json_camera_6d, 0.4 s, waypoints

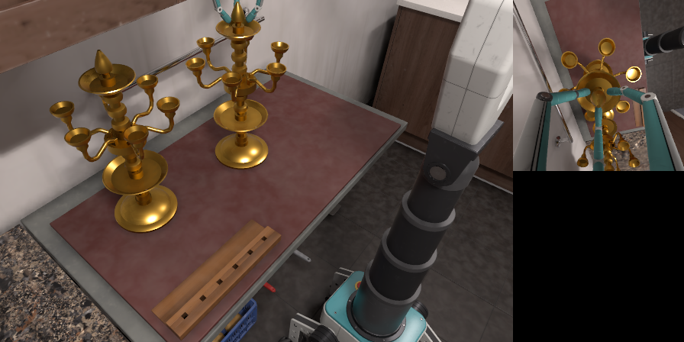R -42 -354 872, 0 71 70, 10 70 -71, 39, tips 0 -26 200, 23 13 200, -22 13 200. Base. Camera 791, 1 -71 -70
{"arm": {"position": [-0.042, -0.354, 0.872], "rotation": [0.995, -0.066, 0.074, 0.099, 0.697, -0.711], "gripper": 0.039, "thumb": [0.000, -0.026, 0.200], "index": [0.023, 0.013, 0.200], "middle": [-0.022, 0.013, 0.200]}, "base": [0.000, 0.000, 0.000]}

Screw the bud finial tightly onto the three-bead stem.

{"arm": {"position": [-0.042, -0.354, 0.872], "rotation": [0.423, -0.636, 0.646, 0.906, 0.300, -0.298], "gripper": 0.038, "thumb": [0.000, -0.026, 0.200], "index": [0.022, 0.013, 0.199], "middle": [-0.021, 0.012, 0.199]}, "base": [0.000, 0.000, 0.000]}
